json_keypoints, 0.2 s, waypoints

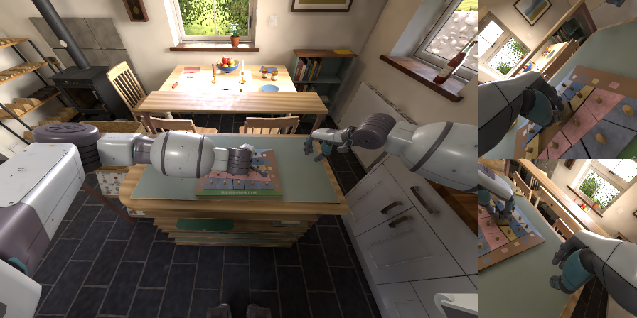R 620 -329 145, 5 1 -100, 90 42 5, 26, tips 21 35 153, 33 81 154, 9 82 155. L 626 -26 66, 20 10 -97, -95 27 -17, 0, tips 22 -48 153, 34 -68 155, 9 -69 155. Base. Head 0 49. Camera 137 1 662, 66 0 -75, 0 -100 0
{"right": {"points": [613.4, -330.5, 264.6, 598.6, -339.0, 143.6, 640.5, -319.3, 145.9], "thumb": [21.5, 34.6, 153.0], "index": [33.4, 81.0, 154.4], "middle": [9.3, 81.7, 154.9]}, "left": {"points": [602.2, -38.1, 182.7, 616.9, -23.3, 64.1, 636.0, -28.8, 67.5], "thumb": [21.8, -48.3, 153.5], "index": [34.0, -68.4, 154.6], "middle": [9.4, -69.4, 155.0]}, "base": [0.0, 0.0, 0.000], "head": [0.001, 0.850]}

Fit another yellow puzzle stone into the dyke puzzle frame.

{"right": {"points": [613.5, -331.3, 265.0, 598.9, -339.6, 144.0, 640.6, -320.0, 146.4], "thumb": [21.5, 34.8, 152.9]}, "left": {"points": [591.4, -45.3, 176.2, 613.3, -25.6, 59.5, 632.1, -31.1, 63.8], "thumb": [21.8, -54.2, 151.8], "index": [32.8, -66.1, 153.3], "middle": [9.2, -65.5, 153.4]}, "base": [0.3, 0.4, 0.000], "head": [0.001, 0.848]}
